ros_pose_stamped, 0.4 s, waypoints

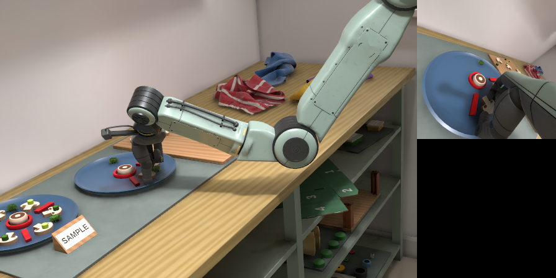R 665 186 18, 1 -1 -100, 66 -75 1, 20, tips 22 28 128, 23 83 131, 8 52 81, -13 50 72. Base. Camera -276 1278 627, 53 -78 -34, -84 -53 -10
pose: {position: {x: 0.6648, y: 0.1856, z: 0.0176}, orientation: {x: 0.937, y: 0.350, z: 0.002, w: 0.007}}
gripper: {position: 0.0200}
thumb: {thumb_x: 0.0224, thumb_y: 0.0285, thumb_z: 0.1284}
index: {index_x: 0.0227, index_y: 0.0827, index_z: 0.1311}
middle: {middle_x: 0.0081, middle_y: 0.0524, middle_z: 0.0813}
ring: {ring_x: -0.0134, ring_y: 0.0501, ring_z: 0.0721}
base: {forward: 0.0000, left: 0.0000, turn_left: 0.000}

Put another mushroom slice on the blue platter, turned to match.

pose: {position: {x: 0.6616, y: 0.1718, z: 0.0426}, orientation: {x: 0.936, y: 0.351, z: 0.003, w: 0.010}}
gripper: {position: 0.0316}
thumb: {thumb_x: 0.0212, thumb_y: 0.0212, thumb_z: 0.1299}
index: {index_x: 0.0217, index_y: 0.0912, index_z: 0.1300}
middle: {middle_x: 0.0081, middle_y: 0.0524, middle_z: 0.0879}
ring: {ring_x: -0.0133, ring_y: 0.0489, ring_z: 0.0777}
base: {forward: 0.0006, left: 0.0000, turn_left: -0.001}
